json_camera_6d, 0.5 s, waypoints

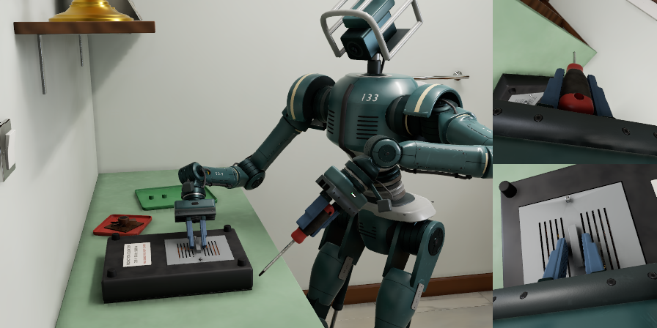R -131 214 1508, 12 88 -46, -98 4 -18, 22. L 124 124 1119, -70 72 6, -55 -47 -69, 31. Base. Camera 659, -1 -97 -25
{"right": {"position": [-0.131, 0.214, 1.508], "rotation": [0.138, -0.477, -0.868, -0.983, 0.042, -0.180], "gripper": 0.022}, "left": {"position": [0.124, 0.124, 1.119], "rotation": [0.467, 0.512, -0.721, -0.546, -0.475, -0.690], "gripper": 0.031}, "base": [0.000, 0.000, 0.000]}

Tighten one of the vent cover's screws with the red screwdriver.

{"right": {"position": [-0.131, 0.192, 1.503], "rotation": [0.139, -0.477, -0.868, -0.983, 0.041, -0.180], "gripper": 0.022}, "left": {"position": [0.124, 0.124, 1.118], "rotation": [0.466, 0.513, -0.721, -0.545, -0.475, -0.691], "gripper": 0.000}, "base": [0.000, 0.000, 0.000]}
